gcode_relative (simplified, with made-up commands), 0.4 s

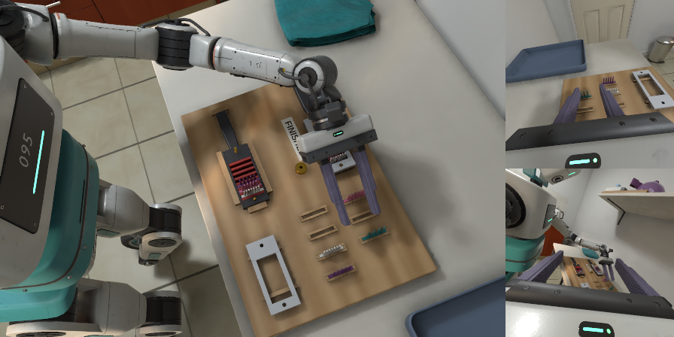R 290 -302 332, 27 96 -7, 93 -24 27, 128. L 626 -49 101, 22 -81 -55, -97 -26 0, 47. Camera 486 -292 849, -6 43 -90, 99 -7 -10

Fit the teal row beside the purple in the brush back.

T2 G91 G1 X25.3 Y-14.9 Z-10.9
